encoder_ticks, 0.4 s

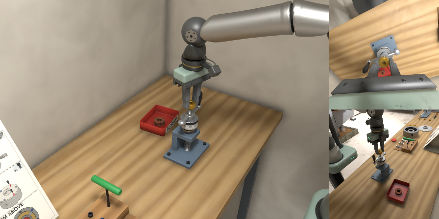R joints 17 18 25 91 -8 72 -154, 538 24 198, 0 0 -100, 29 96 0, 29. Torso joints 453. Camera 146 790 747, 44 -70 -56, -84 -55 2
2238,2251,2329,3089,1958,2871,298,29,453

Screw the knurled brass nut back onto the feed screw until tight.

2237,2253,2329,3092,1958,2867,300,0,453
